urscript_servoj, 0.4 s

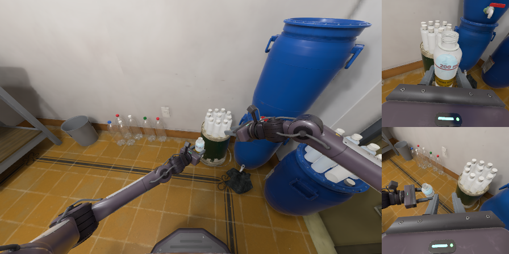R joints 45 68 -46 116 -47 -12 -97, 565 -186 711, 61 47 -64, 61 -79 0, 32. L joints 26 25 -61 87 2 -19 -142, 588 -49 533, 73 -56 -39, -61 -79 0, 49. Torso joints 434. Base. Camera 138 -1 1149, 72 0 -70, 0 -100 0
servoj([0.7923, 1.1881, -0.7979, 2.0164, -0.8149, -0.2090, -1.6977]) # right
rq_move(180) # right
servoj([0.4542, 0.4336, -1.0588, 1.5187, 0.0363, -0.3270, -2.4753]) # left
rq_move(140) # left
set_torso([0.434])
set_base([0.000, 0.000, 0.0000])

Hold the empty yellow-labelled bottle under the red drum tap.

servoj([0.7909, 1.1890, -0.7979, 2.0162, -0.8132, -0.2083, -1.6984]) # right
servoj([0.4542, 0.4331, -1.0591, 1.5189, 0.0377, -0.3270, -2.4761]) # left
rq_move(145) # left
set_base([-0.099, 0.033, 0.2438])
